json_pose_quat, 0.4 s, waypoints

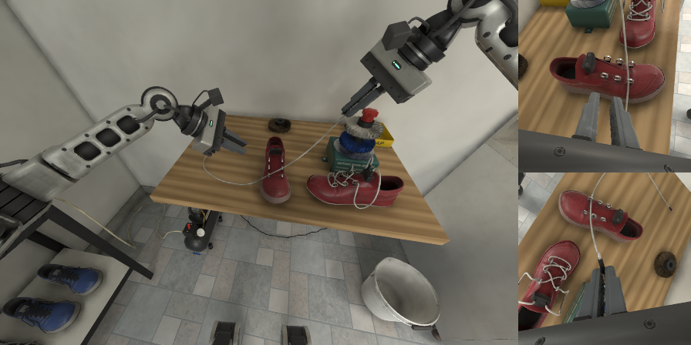R 509 -186 255, 21 45 -87, 72 53 45, 4. L 503 70 147, 24 -71 -66, -94 1 -35, 15. Base. Camera 121 4 431, 71 3 -71, 5 -100 0
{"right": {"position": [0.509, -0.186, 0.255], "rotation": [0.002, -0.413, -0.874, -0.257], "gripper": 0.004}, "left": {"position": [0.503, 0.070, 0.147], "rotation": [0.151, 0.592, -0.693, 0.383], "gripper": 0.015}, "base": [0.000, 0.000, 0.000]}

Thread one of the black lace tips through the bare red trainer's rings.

{"right": {"position": [0.542, -0.215, 0.324], "rotation": [0.076, -0.600, -0.729, -0.321], "gripper": 0.000}, "left": {"position": [0.503, 0.069, 0.148], "rotation": [0.151, 0.593, -0.693, 0.382]}}
